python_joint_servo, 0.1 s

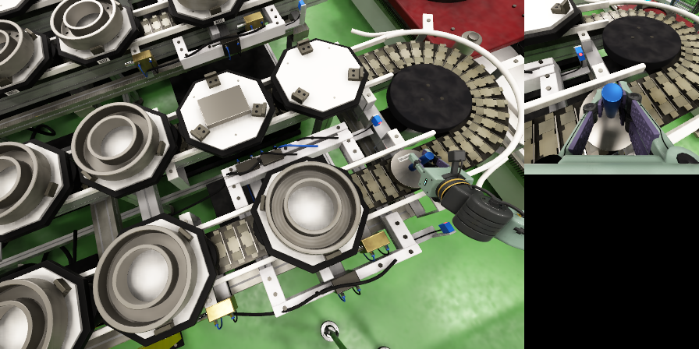R joints 30 97 -80 125 53 -82 -104, 726 279 914, 72 27 -64, 36 -93 1, 21. Torso joints 572. Camera 323 542 1575, 28 17 -94, 39 -92 -5
arm.servo_j([0.522, 1.688, -1.396, 2.177, 0.922, -1.423, -1.812])
arm.gripper.move(0.021)
torso.move(0.572)

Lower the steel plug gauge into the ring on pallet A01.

arm.servo_j([0.522, 1.693, -1.388, 2.175, 0.931, -1.427, -1.815])
arm.gripper.move(0.000)
